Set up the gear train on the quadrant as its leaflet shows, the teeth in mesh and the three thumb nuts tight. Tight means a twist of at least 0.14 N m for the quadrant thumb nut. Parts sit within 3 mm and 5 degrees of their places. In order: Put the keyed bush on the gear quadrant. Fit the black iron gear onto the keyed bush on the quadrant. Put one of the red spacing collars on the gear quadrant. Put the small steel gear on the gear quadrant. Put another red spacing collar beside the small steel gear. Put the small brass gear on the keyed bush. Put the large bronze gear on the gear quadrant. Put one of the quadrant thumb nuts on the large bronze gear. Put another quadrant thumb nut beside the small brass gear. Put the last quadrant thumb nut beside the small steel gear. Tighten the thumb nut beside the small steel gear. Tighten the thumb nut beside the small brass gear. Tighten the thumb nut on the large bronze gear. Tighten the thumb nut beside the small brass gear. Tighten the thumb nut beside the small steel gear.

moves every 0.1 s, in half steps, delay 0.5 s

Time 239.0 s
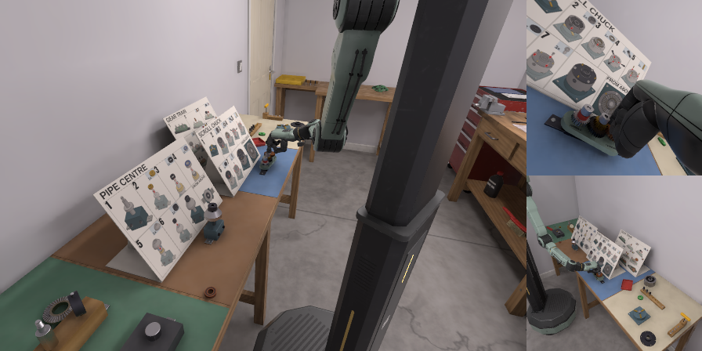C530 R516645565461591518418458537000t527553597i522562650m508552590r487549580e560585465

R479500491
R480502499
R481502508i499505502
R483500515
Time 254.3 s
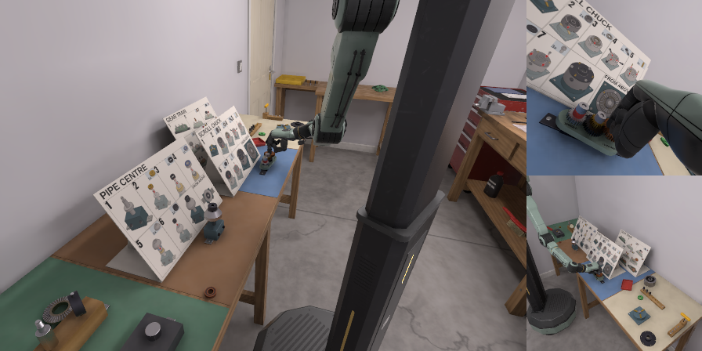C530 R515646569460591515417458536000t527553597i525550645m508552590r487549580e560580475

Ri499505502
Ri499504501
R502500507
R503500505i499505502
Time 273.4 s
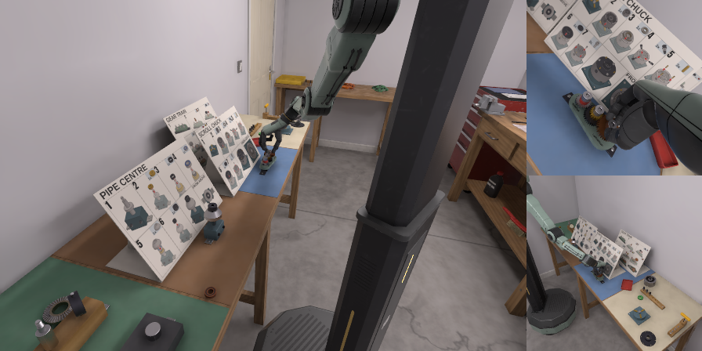C530 R514645572496600500400496495012t520538647i531568650m508569649r487549576e552563497

hold
Rr500501497
R500500500500502500500
R500500500500518500500
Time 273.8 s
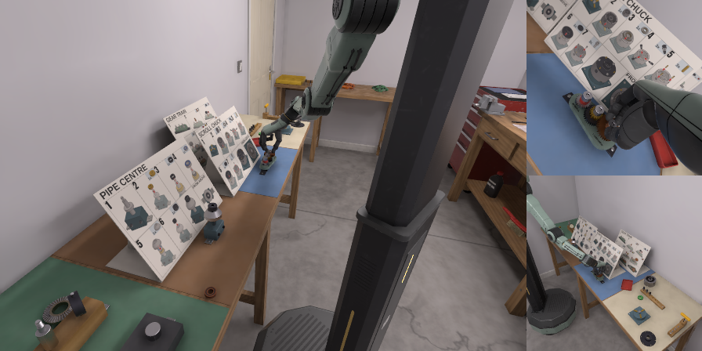C530 R514645572496600500400496495011t520538647i532567649m508569649r487549573e552563497

R500500500500538500500r500501498
R502500501500550500500
R502498501500558500500
R502498501501554498500
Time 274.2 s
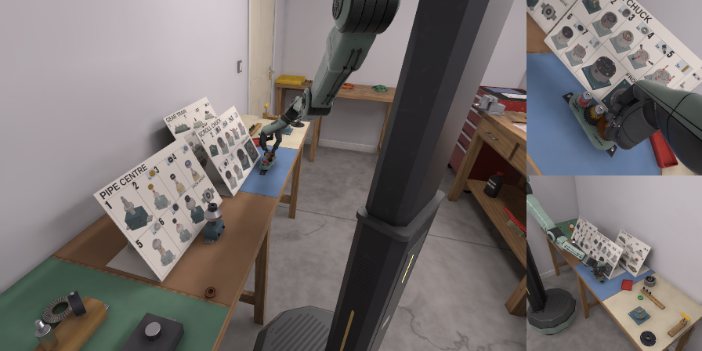C530 R514645572496600500400496496011t520538647i532567649m508569649r487550569e552563497

R502498501503542500500t508532487i495483493m498481490r500501500
R502498501502524501500
R502498501500510500500
Rt512532487
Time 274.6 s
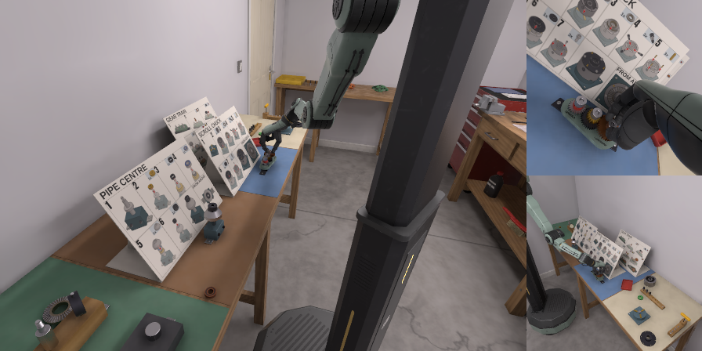C530 R514645572496600500405496531010t516539647i532566649m509570650r487551567e553575483

hold
hold
R503498503501508498500
R505498504501516498500
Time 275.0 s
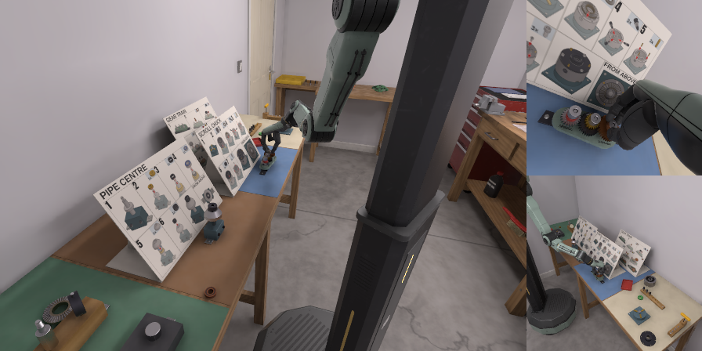C530 R513645572496600501413496550010t514539647i530566649m508570650r487552567e552580475

R506498502500520500500
R507498501500522500500t513532487
R507500501501522498500
R507498501501520498500
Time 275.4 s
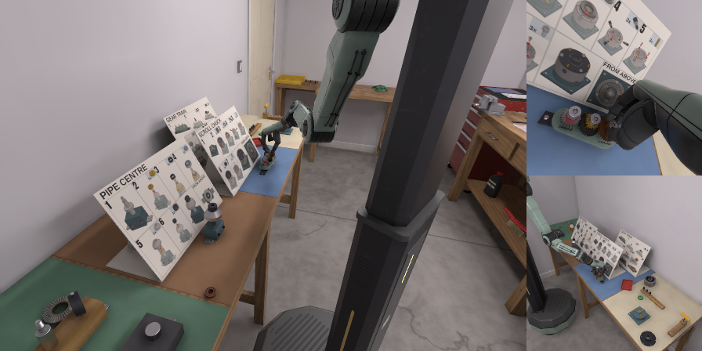C530 R513645572496600501414496551011t515539647i530566650m508570650r487552567e552580475

R508498499501518498500
R508500499500516500500
R508500499500514500500
R510500500500512497500i496482492m499478489
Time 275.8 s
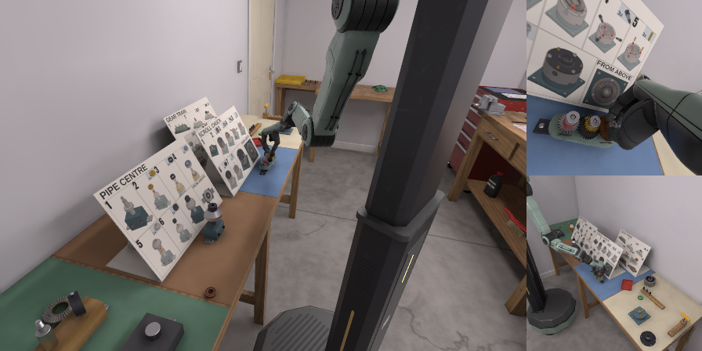C530 R514645572496600502424496564011t516539647i530567650m508570650r487552567e552583469

R510500500500510497500t509532487i496479492m499475488
R510500500501508498500t501529488m499474487
Rt495527488i497481492m499478489
R515502497498502499500t492516493i496482492m501480490
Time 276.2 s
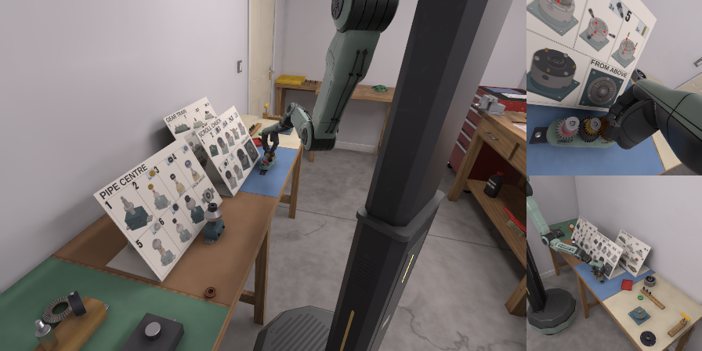C530 R514645571496600503431495573010t519540647i530567650m508572650r487552567e552584466

Ri495481492
Rm501480490
Rt493515493i495480492
R511504496498498499500t492506498i498487494m499487493r500499503
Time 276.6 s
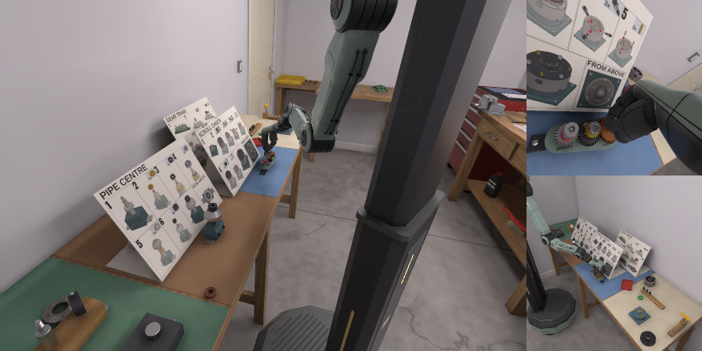C530 R513645572497600504435495576000t532557642i531564650m505567650r487552567e551585465

R511504496498496499500t491489504i499503499m500501498r500497507
R509504495498492499500t489477506i497507498m501512499r500498508
R507504498500490497500t489475507i499512500m501513500r500499507
R506504499500490497500t487472507i500510500m500512500r500499506
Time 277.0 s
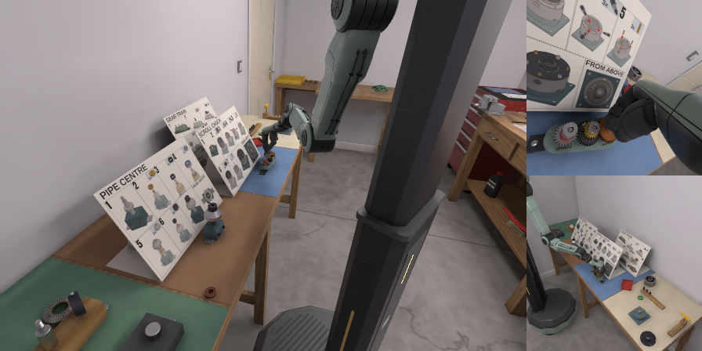C530 R513644572497600504436495577000t534557642i530566651m508568651r487552567e551585465

R504508501498490499500t485477504m500504500
R499502504500492500500t491493501
R497496500500490500500t497502500r500500501
R498496496498472499500t501505499m500499500
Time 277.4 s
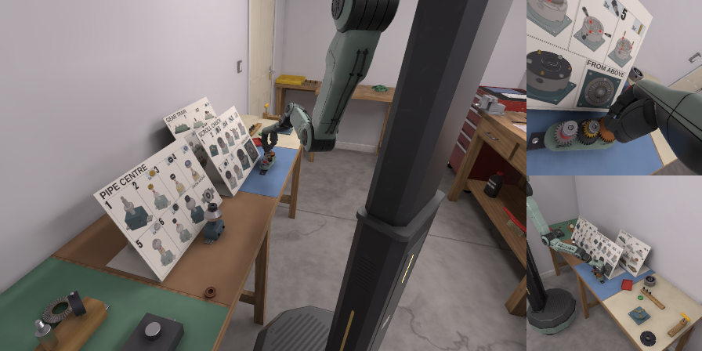C530 R513644572497600504433495574010t532547645i530573650m508577649r487549575e551584466

R500496497500450500500t502504499
R500498503500438500500
R502502504500434500500
R500502503499438502500
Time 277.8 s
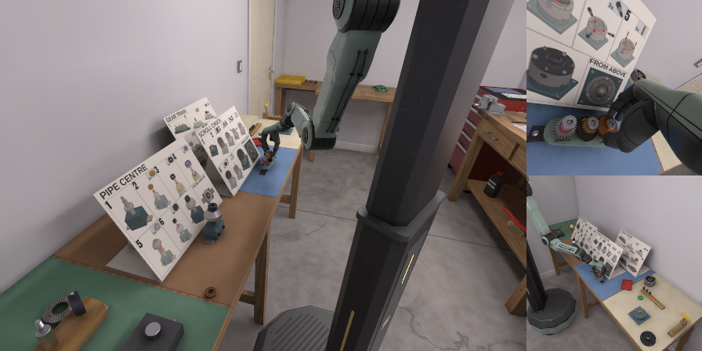C530 R514645572497600503428496569034t517528649i531580650m508581649r487548579e552583468

R498502499497444500500
R501500498498456499500
R501500498500468500500
R500500500499482502500
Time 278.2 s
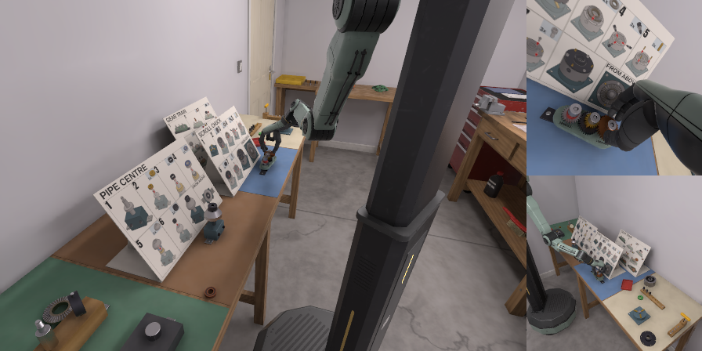C530 R514644572497600502405496532030t519532648i531580650m508581649r487548580e553576481

hold
hold
hold
Rt500499500i500498499
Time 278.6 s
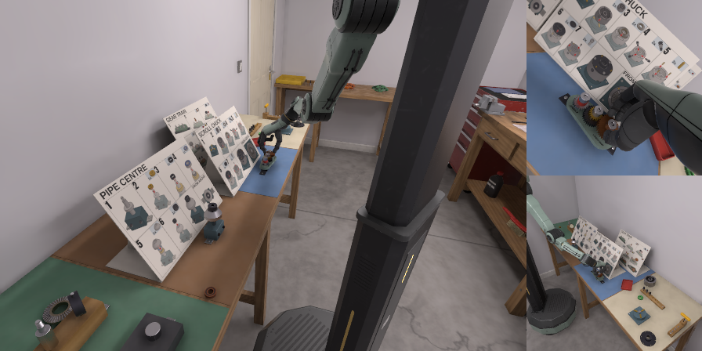C530 R514645572496600501400496498030t520532648i531580650m508581649r487548580e552564495

Rt500503500i500495499m500497500
Ri500495500m500496500
Rt500504500m500496500
Rt500504500i500496500m500496500
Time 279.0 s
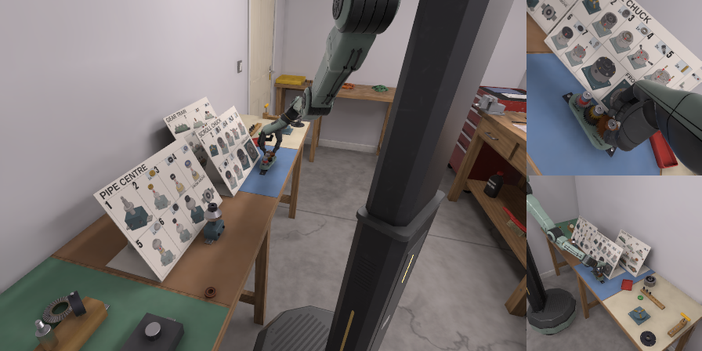C530 R514645572496600500400496495030t520532648i531580650m508581649r487548580e552563497

Ri500495500m500496500
Rt500504500i500495500m500496500
Rt500499500i500495500m500496500
Ri500500499m500496500
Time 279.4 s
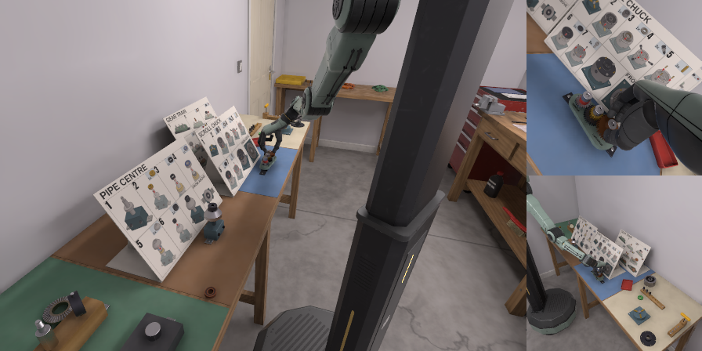C530 R514645572496600500400496495024t520534648i531575650m508578649r487548580e552563497

Ri500500499m500496500
Rt500503500i500498500m500499500
Rt501517496i499490498m499494497r500500498
Rt502526492i498486496m499490495r500500496
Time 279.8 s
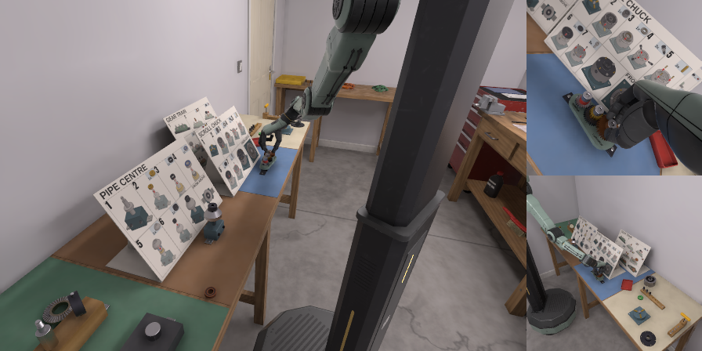C530 R514645572496600500400496495017t520536649i531571650m508573649r487548580e552563497

Rt502524492
Rt503525491i497487495m500489495r500500496
Rr500500497
Rr500500497
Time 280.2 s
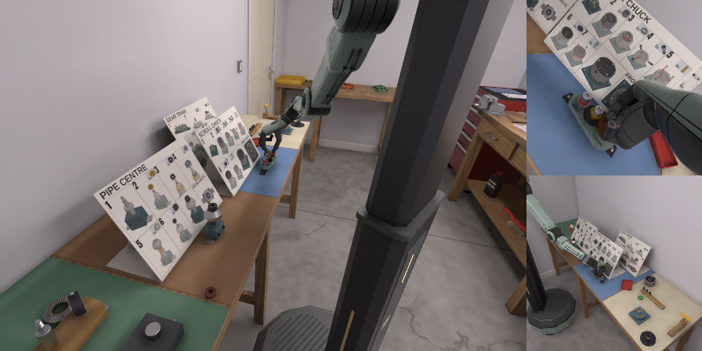C530 R514645572496600500400496495014t519537649i531569650m508570650r487548579e552563497

Rr500501497
hold
Rr500501497
hold
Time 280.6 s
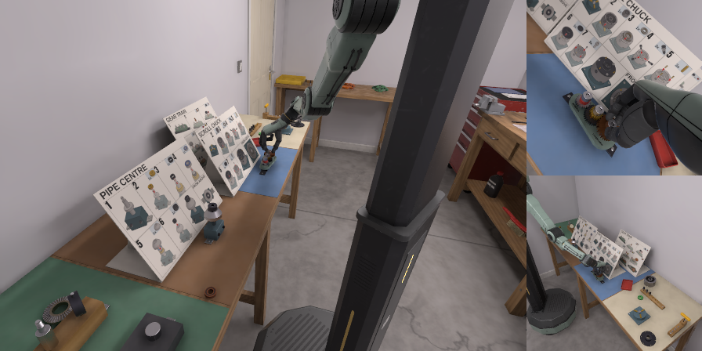C530 R514645572496600500400496495012t520538648i531568650m508570649r487548575e552563497

Rr500501497
R497500500
hold
Rt503527490i497486494m499489494r500501499
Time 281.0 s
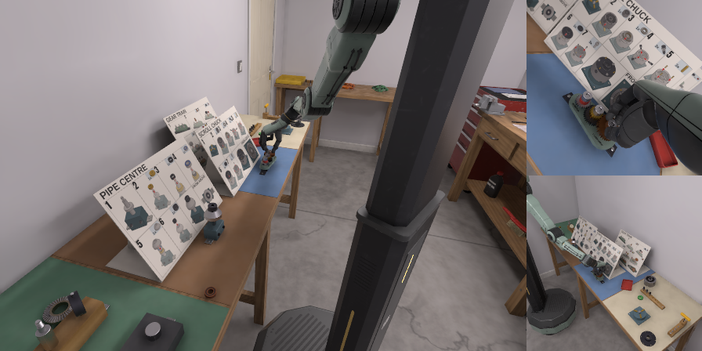C530 R514645572496600500400496495012t520538648i531569650m509570649r487550571e552563497

R498500499501506498500t504533487i496483493m498486493
R498500499501522498500t504535485i496482492m498485492
R498500499500540500500
R499500502500552500500m500486493
R499500502502560501500
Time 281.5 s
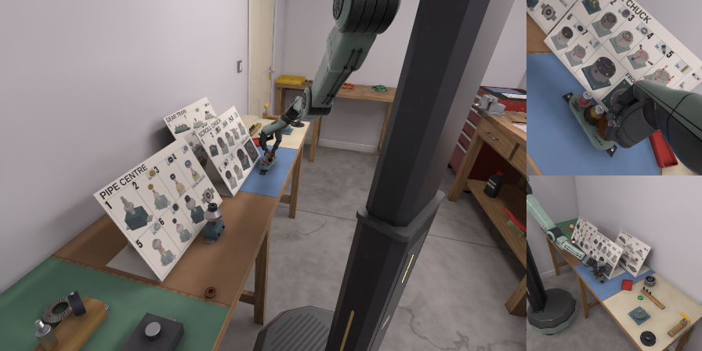C530 R514645572496600500400496495012t520538648i531568650m509570649r487551568e552562498

R499500502502552501500
R497498503502538501500t511533486m500484492
R497498503500522500500t512529488i496486494m500484492
Rt514533486i496485493m499483491
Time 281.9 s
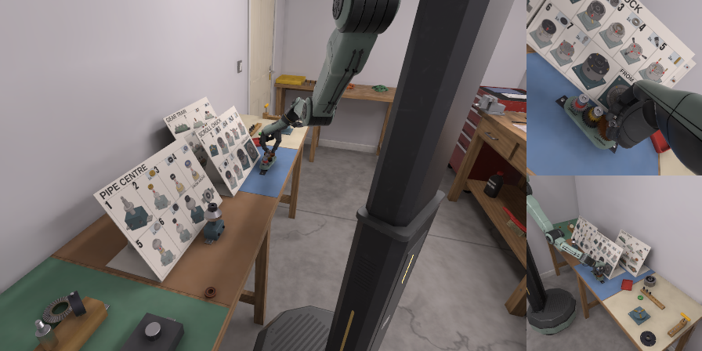C530 R514645572497600500401497517010t516539648i532567649m506570649r487551568e553570490

Rt515533486m499482491
R500498503503502500500
Rt516534486
hold
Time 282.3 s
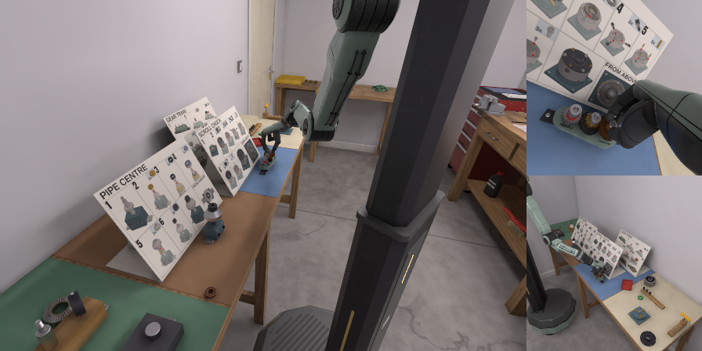C530 R514645571496600501413496548009t512540647i532565649m508571649r487551568e553579476

Rt515530489i496487494m497483492
R500498503500500500500t507514496i498494498m498492497
R500498503500496500500t499500500i499500500m501500500
R500500503500494500500t500499500i500501500m501501500
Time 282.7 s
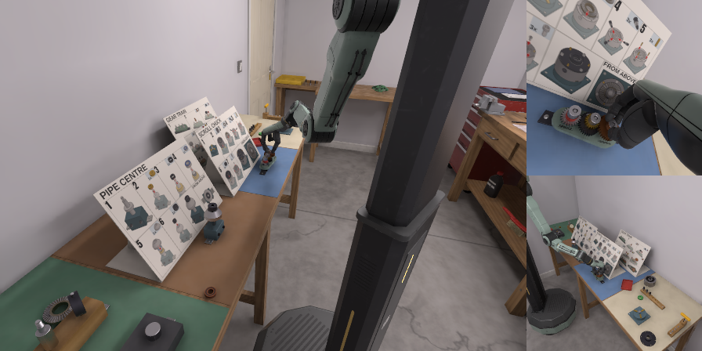C530 R514645572496600502413496550009t513540647i532565649m510571649r487551568e552580475

R500500503500494500500m501501500
R500500503500492500500t501500500i500501500m500501500
R502500501500492500500t501499500i500502500m501502500
R500492500500492500500t502496500i500507500m501506500r500499502
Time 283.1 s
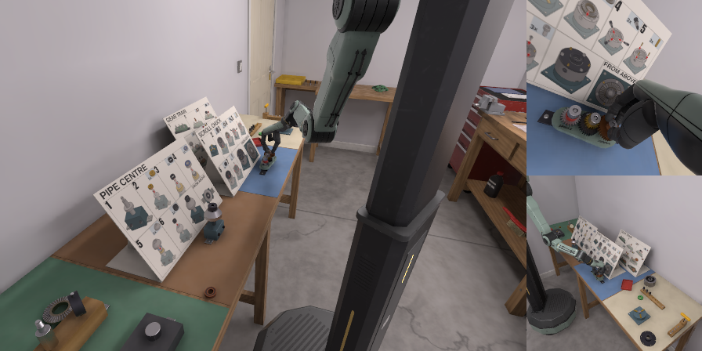C530 R514645572496600502413496549010t513539647i533565649m508571649r487551568e552580475

R500482500498492499500t504493500i500513500m500508500r500498506
R498476496498484499500t505495500i498512500m499505500r500499506
R498478490500474500500t504499500i498507500r500499507
R494484479500468500500i498501500m499500500r500499506
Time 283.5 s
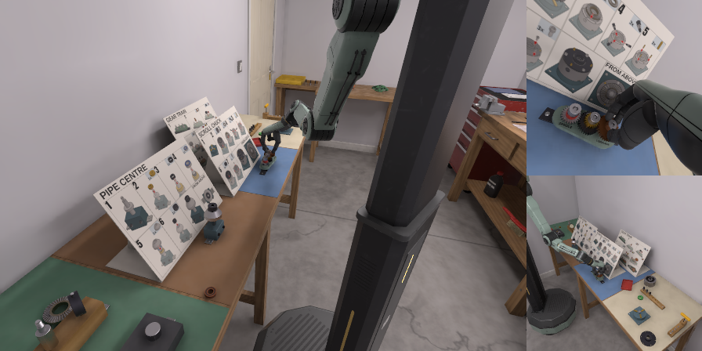C530 R514645572496600502410496544015t513536648i533568649m509573650r487551568e553579477

R491492470499464502500t501501501i500499501r500499505
R489498466499462502500i500499501
R489504466498466499500
R493516474498472499500r500500501
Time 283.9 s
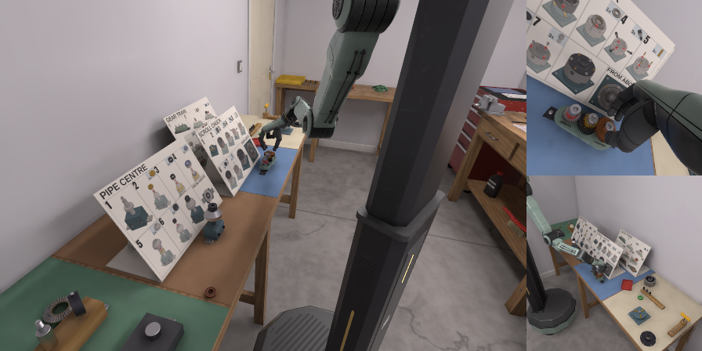C530 R513640571496600502405496531031t518531648i531581649m509580650r487550574e553577480

R497524485497480500500
R499522494499490502500
R500516500
R500510500500500500500
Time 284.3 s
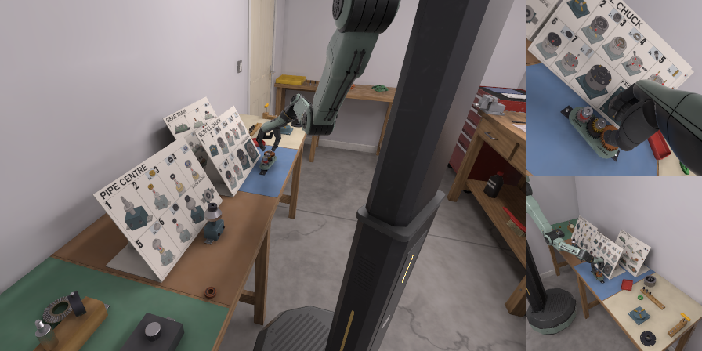C530 R512639565496600501400496508030t519532649i531580650m509580650r487549579e552575482

hold
hold
Rt501503500i500497500m500498500
Rt501506500i500494500m500495500
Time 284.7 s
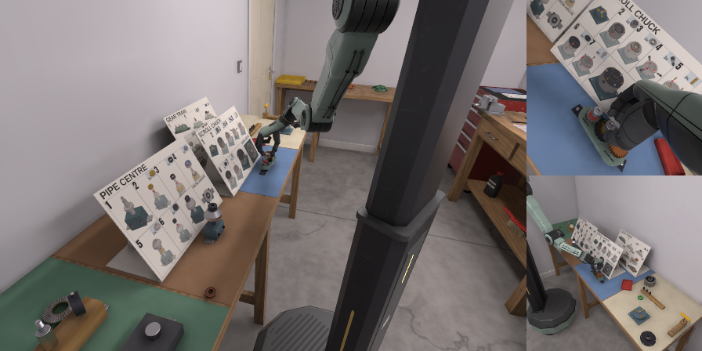C530 R511644562496600500400496495029t519532649i531580650m508580650r487549580e551574484

Ri500494500
Rt500505500i500494500m500495500
Rt500499500i500494500m500495500
Ri500494499m500495500
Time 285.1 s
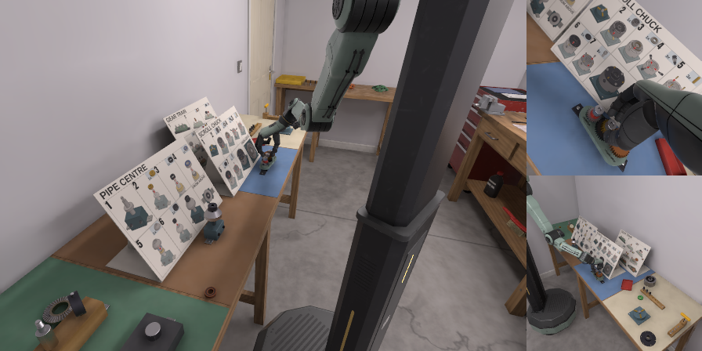C530 R511645562496600500400496495029t519532649i531580650m508580650r487549580e551573485

Ri500494499m500495500
Ri500499500m500495500
Rt500504499i499499500m500499500
Rt502519495i498493497m499494497r500500498
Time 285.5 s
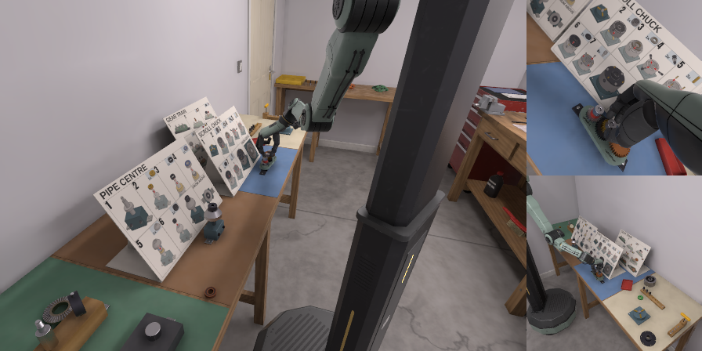C530 R511645562496600500400496495018t519536649i531573650m508574650r487549580e551573485

Rt503529491i497487495m499490494r500500496
Rt503527491i497486495m499488494
Rt503527491i497485495r500500496
R498500499t503526491r500500497
Rr500500497
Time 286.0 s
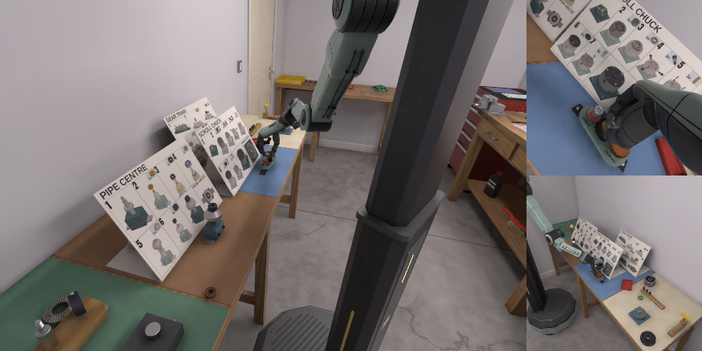C530 R511645562496600500400496495016t519535649i531569650m509570650r487549580e551573485

Rr500501497
hold
R500500500500506500500r500501497
R500500500500524500500
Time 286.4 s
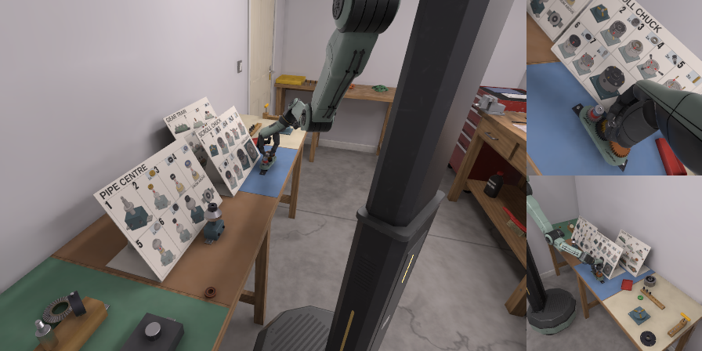C530 R511645562496600500400496495012t519538649i530569650m508569649r487549575e551574485

R500500500500546500500r500501497
R500500500501562498500t505529489i497485494m499487494
R500500500501566498500t507533487i497484493m499484492r500501498
R502500501502556501500t508534486i497484492m499483491r500501499
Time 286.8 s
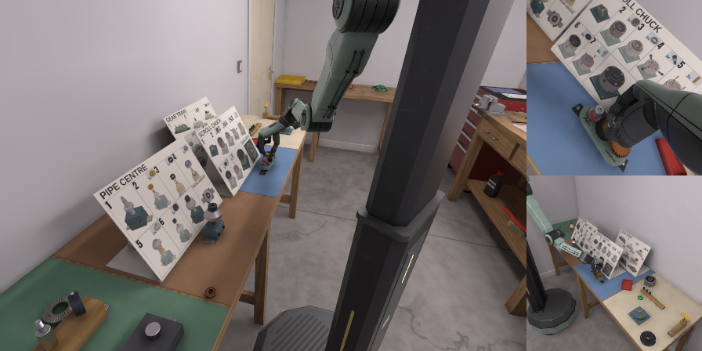C530 R511645562496600500400496496012t519538649i531568650m508569649r487550571e552574484

R502500501502542501500t509528491i497487495m498485493
R502500501501532498500t511530489i497487495m497483492
R502500501501524498500t513534487i496485494m497481491
R500500503500516500500t514535485i496483492m499481490
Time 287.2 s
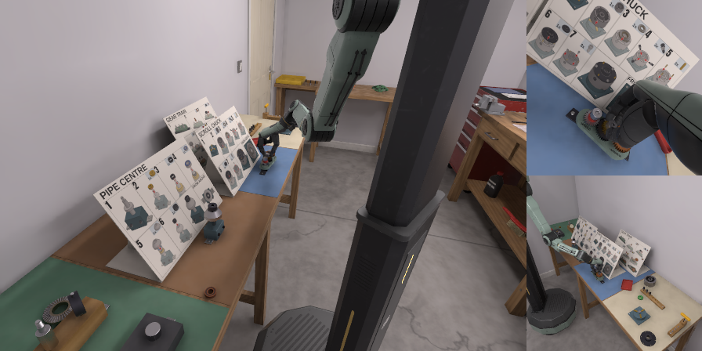C530 R511645562497600501405497532011t515538648i531567650m508570650r487551568e552583469

R499500502500510500500
Rt515535485i495482492m501483491
Rm502485492
hold
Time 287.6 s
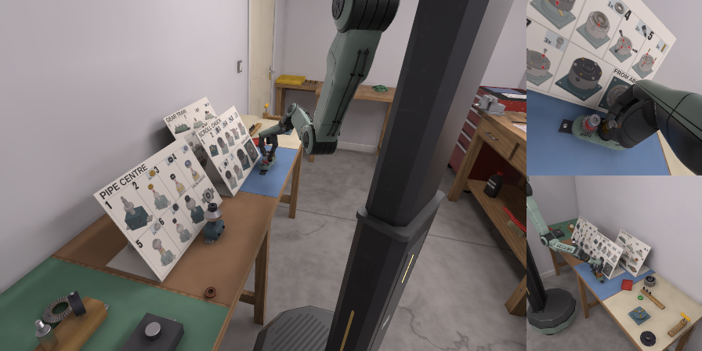C530 R511645562497600502420496559009t513540648i532567650m507569650r487552567e552586461

Ri495480491m502485492
R499500502500504500500
R497500500500510500500
R497500497500516500500
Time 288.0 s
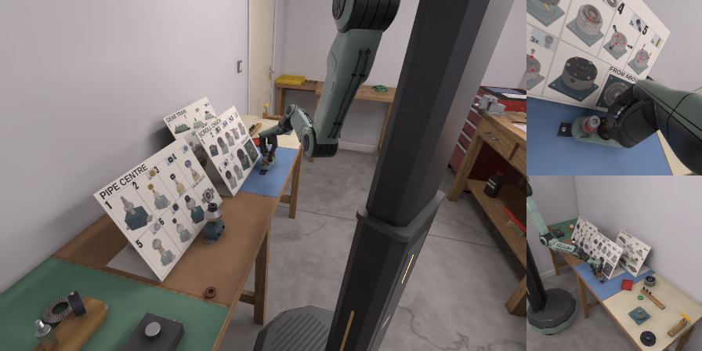C530 R511645562497600502423496564008t513541648i532567650m505567649r487552567e552587460

R498500496500520500500t514535485i495477490
R499500494500522500500
R499500494500520500500
R499500494500518500500
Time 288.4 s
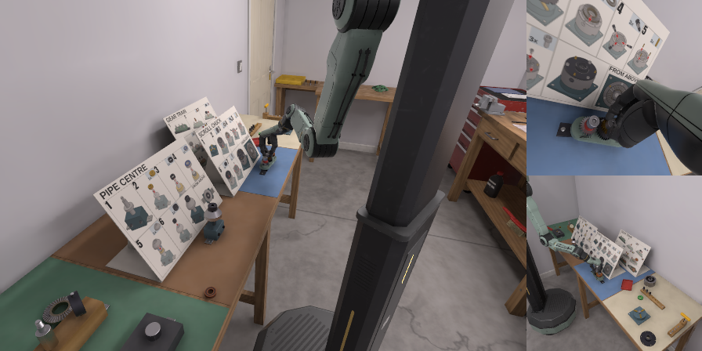C530 R511645562497600503424496565009t515540648i531569650m507567649r487552567e552587460

R501500493498516499500t516535485
R501500493498512499500
R499500494498510499500
hold
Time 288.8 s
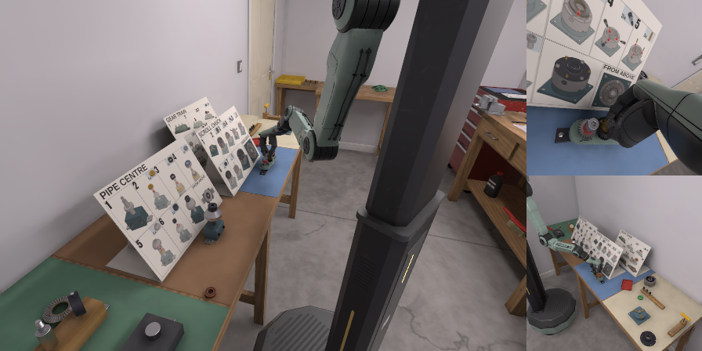C530 R511645562497600504436495576010t515540648i529570651m508568649r487552567e551588455

R501500496500504500500t517535485
hold
hold
R499500494498498499500t512523492i499483493m499489494
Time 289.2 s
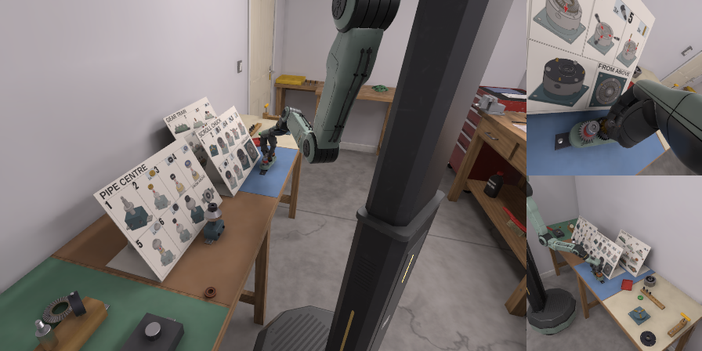C530 R511645562498600504444496583011t515540648i529570651m509568649r487552567e551589453

R499500494498496499500t503506499i500496499m500497499
R498500496498494499500t500499500i499500500m500501500
R497500497497492500500i499501500
R497500497499490502500t501499500i499501500m500501500
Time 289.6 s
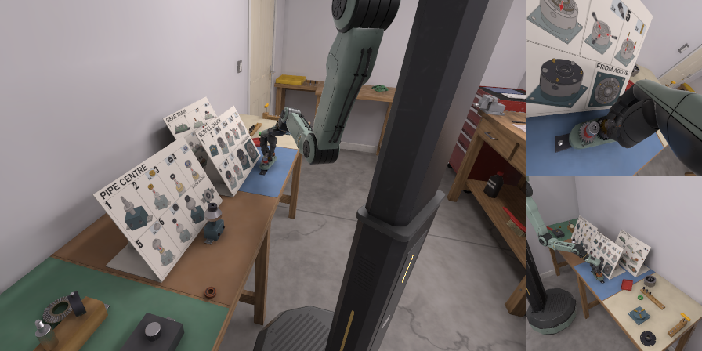C530 R511645562498600504446495584011t515540648i529570651m509568649r487552567e551589453

R498498499500488500500
R498490499500482500500t501497500i499503500m500504500
R497480497500472500500t503494500i499508499m500509499r500498504
R496476492498456499500t504492500i501509499m499511499r500499506
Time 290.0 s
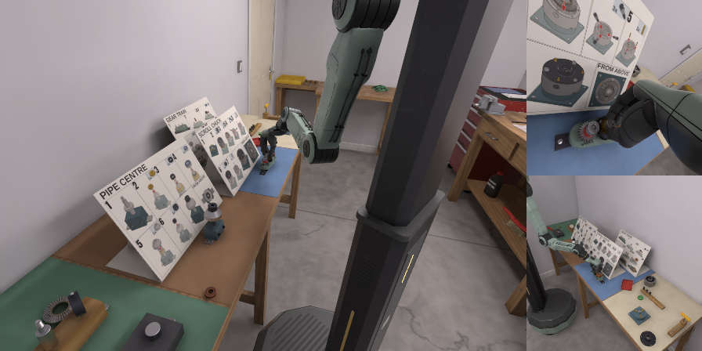C530 R511645562498600504443496582014t514538648i530572651m509570650r487552567e551588454

R497478487498444499500t504496500i501505499m500507500r500499508
R496486479499438502500t502500501i502501500m500502501r500499507
R491494470499432502500r500499506
R491502464498434499500t501502500r500499504
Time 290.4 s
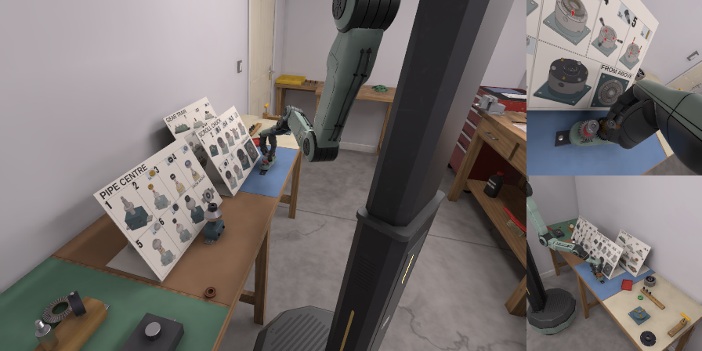C530 R511644562497600503435496576017t515536648i529573651m509572650r487552567e551588456

R491506467498440499500
R493516477497454500500
R496524489497468500500
R498522496499482502500
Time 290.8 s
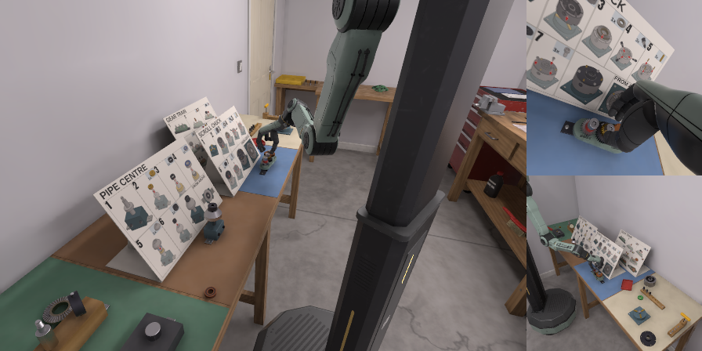C530 R510640559497600502411496545032t519530648i530581650m509581650r487550576e552585463

R498516499
R501508498
hold
hold
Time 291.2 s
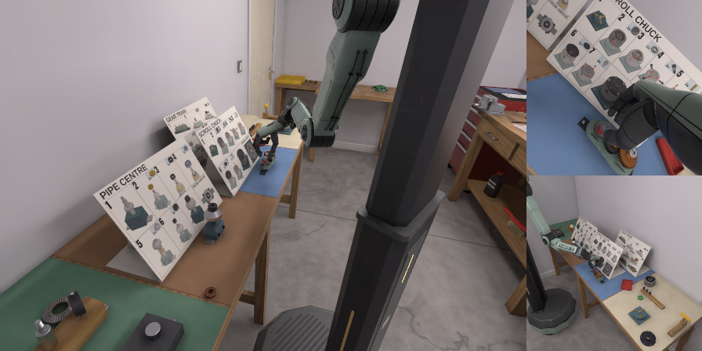C530 R508642552496600501400496500029t519532649i531580650m509580650r487549580e551581473

hold
R500502500498500499500
hold
R499500502
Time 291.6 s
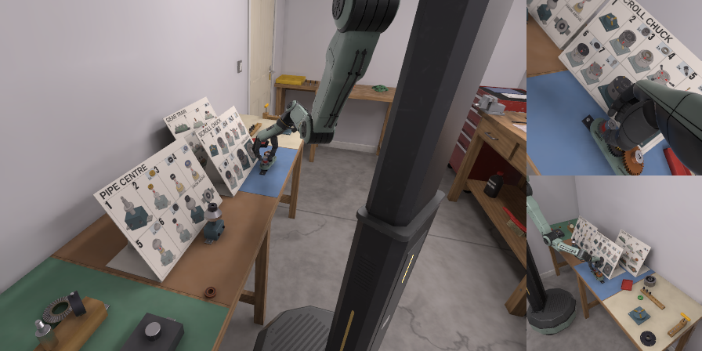C530 R508645552496600500400496495029t519532648i531580650m509580650r487549580e551580474

hold
hold
hold
Rt500503500i500495500m500496500
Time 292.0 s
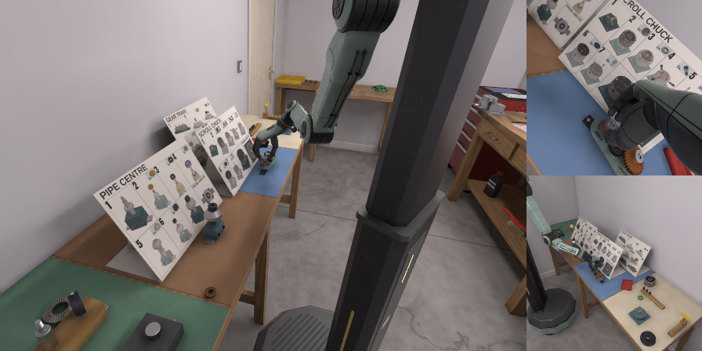C530 R508645552496600499400496495029t519532648i531580650m509580650r487549580e551580474

Rt500504500i500494500m500494500
Rt500504500i500494499
Rt500504500i500493499m500494499
Rt500499500i500494500m500494500
Rm500495500
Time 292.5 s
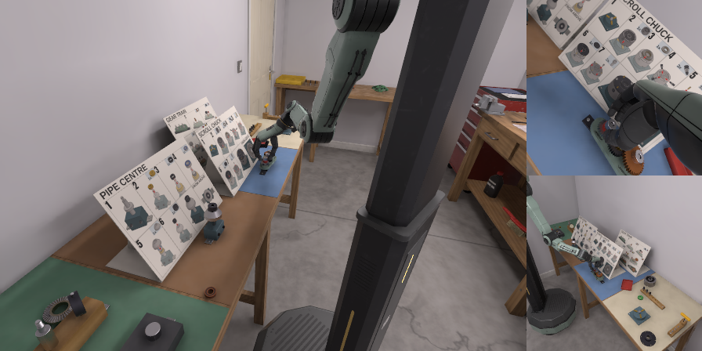C530 R508645552496600499400496495028t519533648i531579650m509580650r487549580e551580474

R500500500i500501500m500495500
Rt500508498i499496498m499497498
Rt502522494i498490496m499491495r500500497
Rt504534488i497483494m499485492r500500496
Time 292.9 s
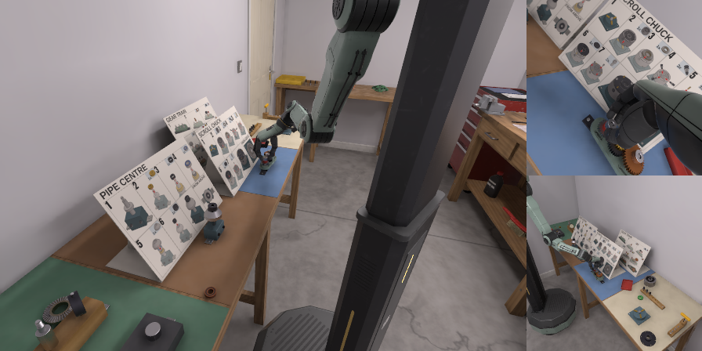C530 R508645552496600499400496495017t520536649i531571650m509572650r487549580e551580474

Rt503528490i497486495m499488494
Rt502525492r500500497
Ri497487495r500500497
Rr500500497
